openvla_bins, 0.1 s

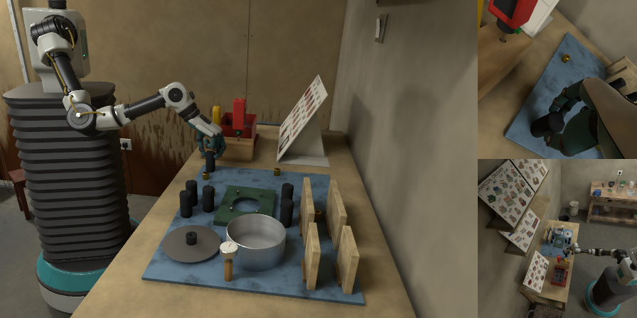R -94 -19 1116, -3 92 40, 99 8 -10, 26, tips 15 25 125, 24 66 126, 6 66 126, -10 40 66, -21 39 60. Base. Camera 505, 3 -92 -40

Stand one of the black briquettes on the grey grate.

128 128 128 128 128 128 28 128 128 128 128 128 128 128 128 128 128 128 127 128 128 128 128 128 128
